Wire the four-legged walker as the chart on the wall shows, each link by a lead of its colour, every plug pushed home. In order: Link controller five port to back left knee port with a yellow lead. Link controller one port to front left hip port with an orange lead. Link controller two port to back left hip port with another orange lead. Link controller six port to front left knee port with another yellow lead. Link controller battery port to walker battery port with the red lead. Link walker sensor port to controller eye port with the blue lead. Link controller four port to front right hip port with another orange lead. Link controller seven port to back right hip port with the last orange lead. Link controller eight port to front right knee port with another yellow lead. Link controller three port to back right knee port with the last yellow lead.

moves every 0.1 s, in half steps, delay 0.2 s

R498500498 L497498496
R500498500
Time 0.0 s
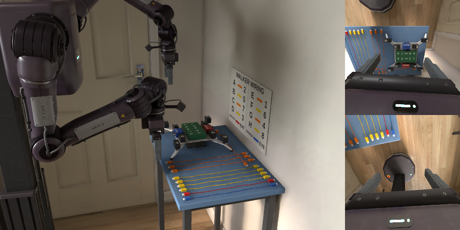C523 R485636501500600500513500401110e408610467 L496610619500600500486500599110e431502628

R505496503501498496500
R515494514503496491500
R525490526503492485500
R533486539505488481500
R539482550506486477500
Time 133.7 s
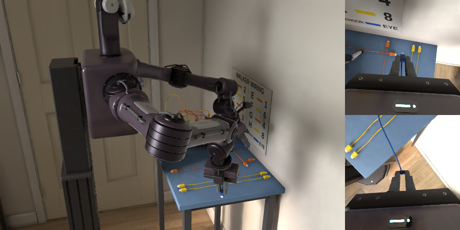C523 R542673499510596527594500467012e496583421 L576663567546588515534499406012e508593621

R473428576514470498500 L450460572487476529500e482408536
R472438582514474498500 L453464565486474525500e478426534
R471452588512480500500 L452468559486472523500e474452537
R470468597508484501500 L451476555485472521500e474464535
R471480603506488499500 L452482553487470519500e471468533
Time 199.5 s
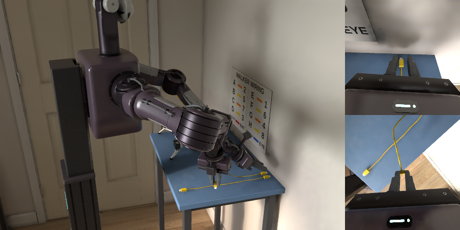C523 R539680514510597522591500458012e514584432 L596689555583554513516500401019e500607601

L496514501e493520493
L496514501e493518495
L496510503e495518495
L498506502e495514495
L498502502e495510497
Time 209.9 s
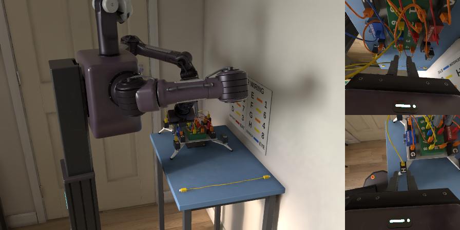C523 R506654586488585551597500523019e543573485 L529656627508588453599499514019e450577669

R513456437479516496500e484448478 L540438505525526502500e573430453
R510486439475522496500e489466494 L538438508524526500500e567422443
R508506442475526498500e495480505 L540438507526524497500e560426435
R509516446477526498500e498486511 L539442503526526497500e553436434
R511522445475526498500e498490513 L535454494524528498500e548452439
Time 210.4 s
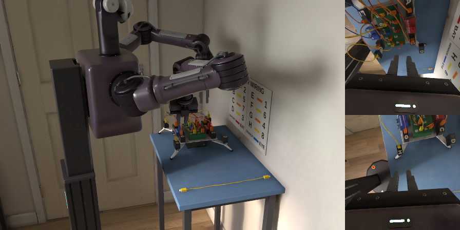C523 R510645570497594535600501507019e540561479 L541639630498597475599499490019e468558655

R511522445476526500500e498492513 L530466485522528496500e541466444
R509520446476526502500 L524478477519528495500e532476452
R507520446476528504500 L523486470517530493500
R509520448476528504500 L520496464515532493500
R509520448478526504500 L517500458515532493500
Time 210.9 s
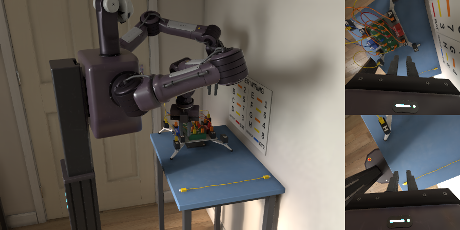C523 R513651555502599513598501481019e539559482 L549631625498600495593500462019e477548641

R509520448479526506500e498494500 L517504456513532492500
R509520448477526508500e496484501 L517504456513532492500
R508520452477526510500e498494502 L515504459513532492500
R506522454479526510500 L515504457510532490500
R505524460479526510500 L517504458510532488500
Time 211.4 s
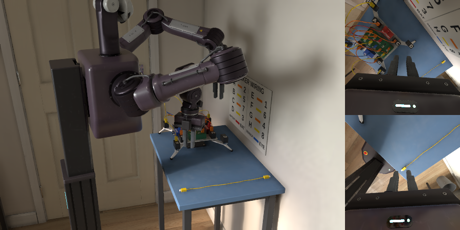C523 R516657540495600492590501456019e539558482 L555632613506600508576500436019e481545633

R500524467480526512500e505508515 L517504458510532488500
R499524474480524514500e505508519 L515504459510532488500
R498524480480524516500e509520519 L513502461508530488500
R493528483480524516500 L513502467504526489500
R492528487480524516503 L508502476503518491500
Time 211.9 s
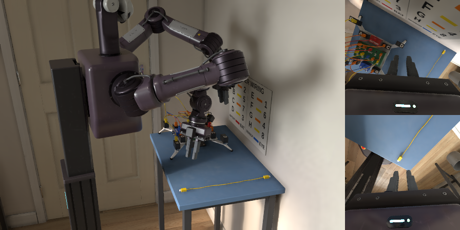C523 R517664532478595476576501435019e541562484 L560633602520597513553500415019e483543628

R492528491483524517500 L502500489501508496500
R491528495483524519500
R489530496483524521500 L498498500500500500500
R487530498485524521500
R487530498487524521500
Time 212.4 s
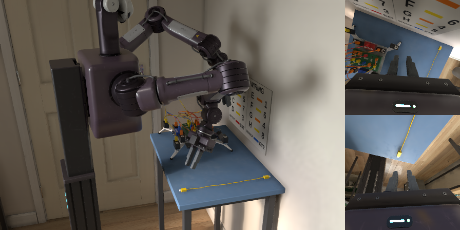C523 R515673529455583468559501419022e544572490 L561633599525596512546500411019e483543627

R489530496487524521500
R489530496488524522500
R487530498488524522503
R487532498490524522500
R489530496492522522500
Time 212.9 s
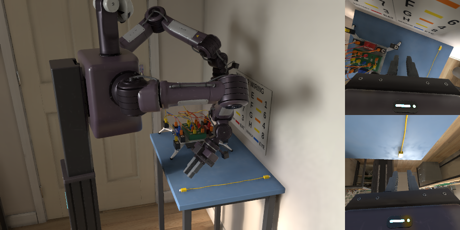C523 R512681529431567472538500408022e545584493 L561633598524596513546500411019e483543627

R491522495495518519500e499528516
R491516497496514513500e498520513
hold
R498502500500502502500
R498498500
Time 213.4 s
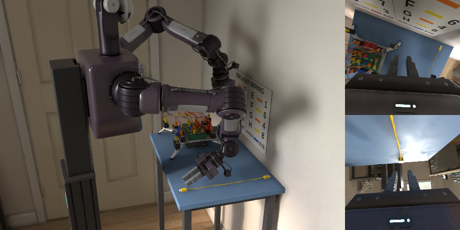C523 R510687528419555480524500403025e544592495 L561634598524596513546500411019e483543627

L496500501
R498500500500500498494
R496506501
R496514501
R496520501
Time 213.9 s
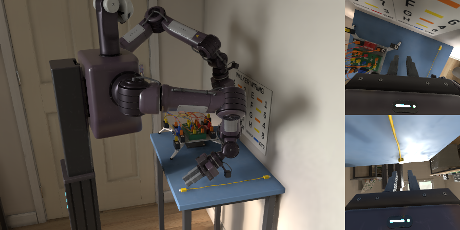C523 R510688528419555480524501403020e544593495 L561634599524596513546500411019e483543628

R496524501500502500500
R496522501
R496518501
R496512501
R498508498
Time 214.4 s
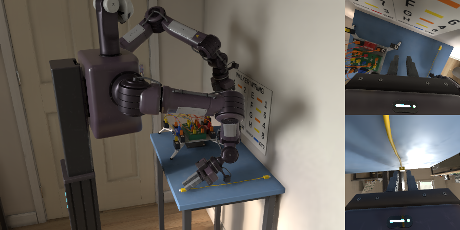C523 R510694528418554481523501403019e544597497 L561634599524596513546500411019e483543628

hold
hold
R496498501500500500481
hold
hold
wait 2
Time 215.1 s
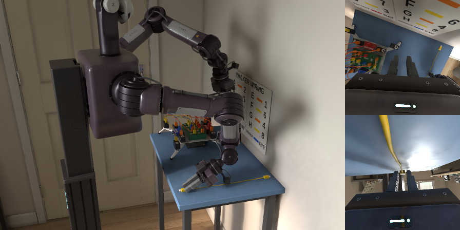C523 R510695528418554481523501403019e543598497 L561634599524596512546500411019e483543628

hold
R498496500
R498484498
R499468496
R503454493501498494500
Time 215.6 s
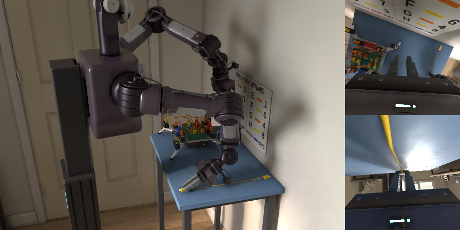C523 R510694528418555481523501403012e544597497 L561634599524596512546500411019e483543628

R508446490503494485500
R516460487506488477500
R520480486509486472500e497456472
R522490486511486470500e497458472
R522492486511486468500 L500500498502502498500
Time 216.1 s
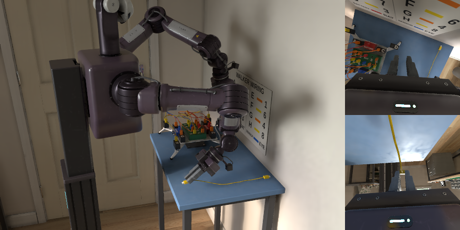C523 R514684525430568478530501405012e544585486 L561634598524596512546500411019e483543628

R522494484513486467500 L509512484503506493500
R524494484513486469500 L522524466504512489503
R524492484513484469500 L535536447507516484500
R524492484515484471500 L543546435510520478500
R524494484516484473500 L547550431510522474500
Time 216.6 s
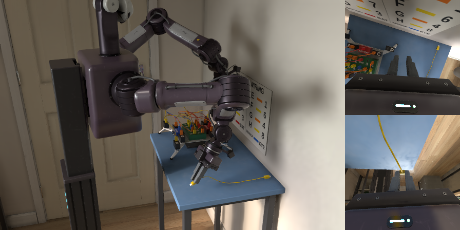C523 R521682521457588480544500410012e542576475 L566639591533594513539500408022e487546623

R522494484516482473500 L547550431508524474500
R520494486516480473500e482498446 L547550431506524475500
R522494486516478475500e478506443 L549550430505522473500e534554462
R524496484517476479500e473510440 L547552433505522473503e535576478
R524496484517476479500e468518435 L545554435503522473500e531594492
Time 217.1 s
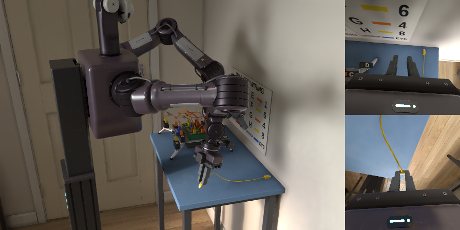C523 R528680516484598489560501420012e537574461 L580653572556582510518500402022e497557611

R522496486517474481500e461524430 L543558442501518473500e526602495
R522496486517474483500e453528429 L538560449502514475500e515604495
R522498484518474485500 L531564456500508478500e512606490
R522498484518472485500e437526432 L526568465500504478500e502606486
R522498484520472486500e429530433 L523570471500502480500e496598478
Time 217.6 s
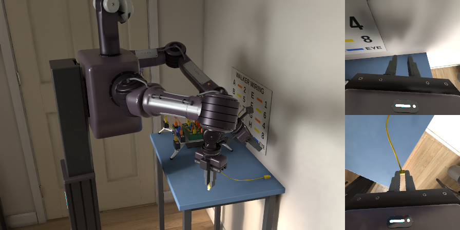C523 R535680511503600505578501437012e524580442 L592670555574567502503500400025e503584608

R521498482518472489500 L520566474501500482500e492586467
R518498487516478489500 L515554479501500484500e489572470
R513498492513484492500 L508538488500500488500e488556478
L504518497e492530487
hold
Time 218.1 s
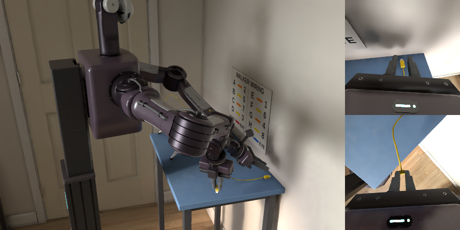C523 R540680507510597522590501457012e507586428 L597687548583555502503500400025e501605602

hold
R498498500
hold
L496498501
R496498503
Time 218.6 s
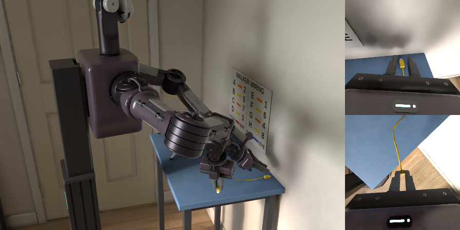C523 R541680507510597523590500457012e507586427 L597687548584555502503500400025e500606601

L495498505
R496498503
hold
R496498501 L496498501
hold
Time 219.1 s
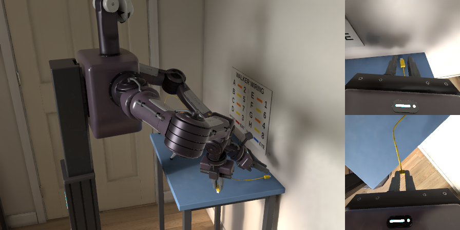C523 R540680507510597523590500457012e507586427 L597687549584555502503500400025e500606602

L498502500500502498494
L498510500
L498520498500502500500e494524489
L498528498500502500500e488536492
L498526498e488536490
L498518500e490526490
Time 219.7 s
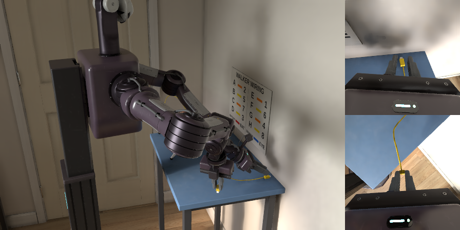C523 R540680507510597523590500457012e507586427 L597691548584554501501500400020e499610601

L496508501e495516493
L496502501500502500500
hold
L498498502500500500481
hold
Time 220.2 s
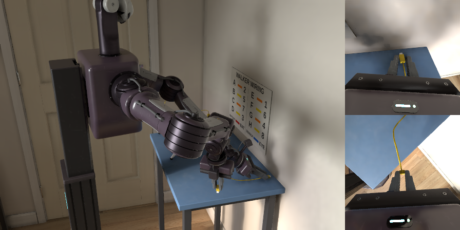C523 R540680507510597523590500457012e507586427 L597695548584554500500500400019e498614601

hold
hold
hold
hold
L496496501
L492486499
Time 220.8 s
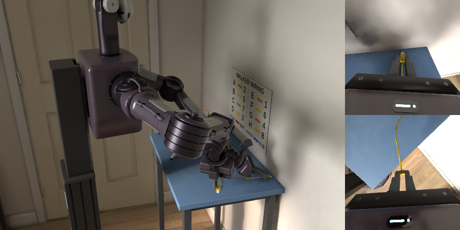C523 R540680507510597523590500457012e507586427 L597695548584554500500500400012e498614601

L488472500
L481456505500498502500
L473440509499494506500
L466442524498486514500
L462452539498478523500
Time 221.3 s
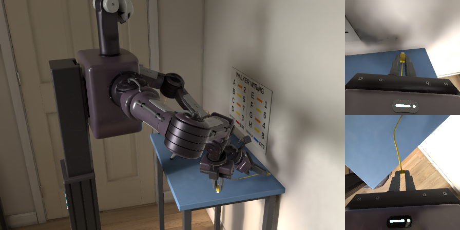C523 R540680507510597523590501457012e507586427 L594688549583555501501500400012e499609608

L462458547496474525500
L460462550497474527500
L460462552495474527500
L460462552495474527500
L458464552492474526500
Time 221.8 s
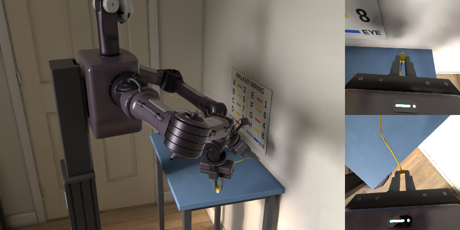C523 R540680507510597523590501457012e507586427 L584675560568572515522500402012e496611616

L458464550490474526500
L465468541490476524500e522442496
L468472536491478520500e532392507
R498496502500498500500 L469470542493480519500e522388512
R503484518504492499500 L465470545490478522500e511400514
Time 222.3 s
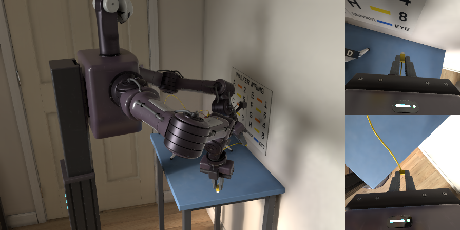C523 R540680508510597523590500457012e507586427 L575666572546586521543499410012e499602617

R511468539508484497500 L460464552486474523500e501408518
R521452559511476496500 L457462556484472523500e490418526
R525442575513472496500 L455464555483472521500e487436529
R526438581515470495500 L453466555483472519500e480448536
R527438585516468497500 L451468557483472517500e475452541
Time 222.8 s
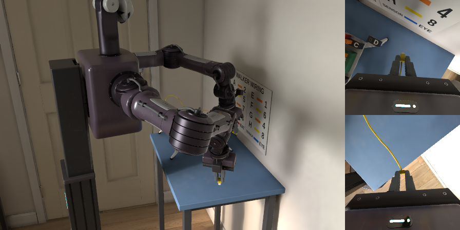C523 R544672517508595530596501471012e513583431 L566657585524595518563499422012e498578625

R525446587514472498500 L448472560483472517500e469456544
R525454593512476498500 L446472562482470515500e463454545
R519466598510482498500 L444474565484468513500e454452549
R518476602508486499500 L442478565484468511500e448456550
R516482605506490499500 L444484563483468509500e446464548
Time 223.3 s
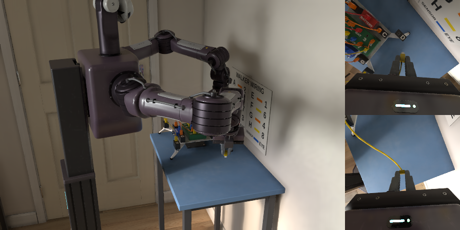C523 R552657542501590543600501497012e527577446 L552649602505600506582500443012e487565639

R514486605506492499500 L447490558481470509500e447474544
R514488603504492501500 L458498550481470507500e454484537
R516486603504492501500 L467510540479470508500e461502533
R516486603506492499500 L475522533479472506500e469522534
R516486603506492499500 L483530527478472504500
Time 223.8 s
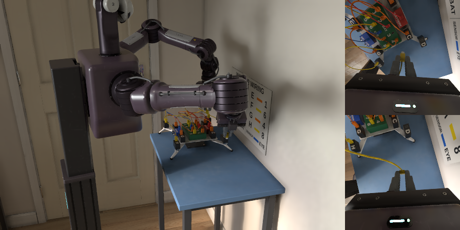C523 R558653571496588548600501507012e540574470 L540647617497599489595500470012e473559652

R514490601504490499500 L488536522476472504500
R511498600504490499500 L491542518476472502500
R507518586506492499500 L493546516478472500500
R502542569506492499500 L493546516477472498500
R498560549506492501500 L494544513475474498500
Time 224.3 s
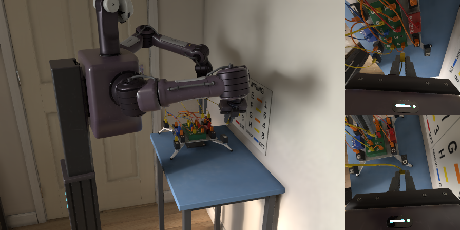C523 R562652600491586551599501516012e544576496 L536657624499594467600500497012e464570662

R493566532504494501500e496538547 L494542511477474496500
R493558519504496499500 L495536509481478497500
R494542513504496499500 L495526507487484496500
R497522505 L496512503493490497500
hold
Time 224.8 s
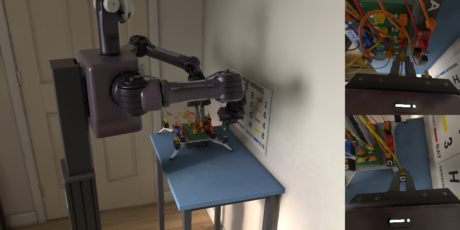C523 R562668612487584553597501522012e543585507 L535669629510585449598500520012e455581668

hold
hold
R499498496
hold
R499498496 L499498496
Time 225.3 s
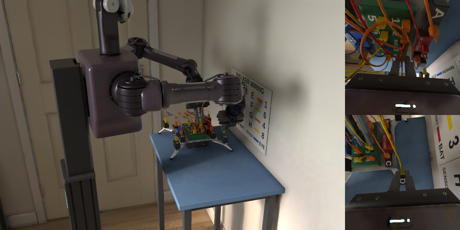C523 R562670612487583554597501523012e543586508 L535670629513584448597500523012e454582668

R499498494 L501498494
hold
R499498496
hold
hold
R498502498 L497502496
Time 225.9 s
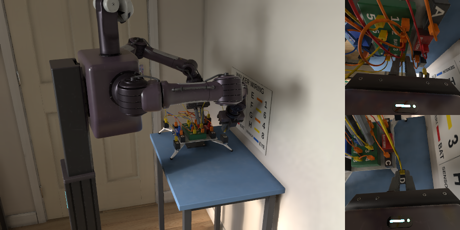C523 R562670612487583554597501523012e543586507 L535670629513584448597500523012e455582668

R495506497498500498500 L497506494
R493508497 L497508494498500500500
R494510499 L495510497
R496512499 L497512496
R499512496 L497514496
R499514496 L498516498
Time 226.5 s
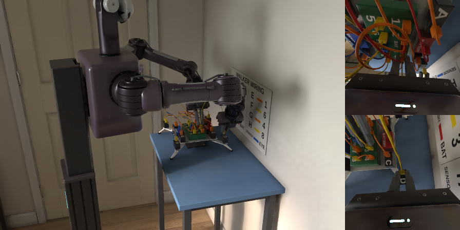C523 R561672612487584553597500523012e543587508 L535672628513584447597500523012e455583668

R499518496 L498520498
R500518498 L498520498
R500516498 L497520496
hold
hold
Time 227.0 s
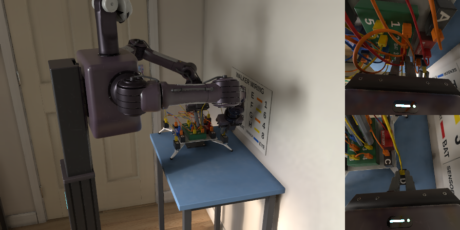C523 R561674612488584553597500523012e543589509 L535673628513583446597499523012e455584668

R500514498 L499522496
R500516498 L499524496
R500518498
L498522498
hold
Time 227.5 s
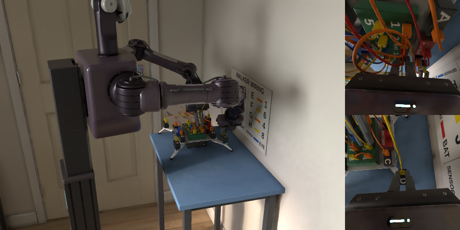C523 R561674612487583554597500523012e543589509 L535674628513583446597499523012e456584667

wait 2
R498506498 L498512498
R498498498 L498504498
R497496496 L498490498
L498476498
L499466496
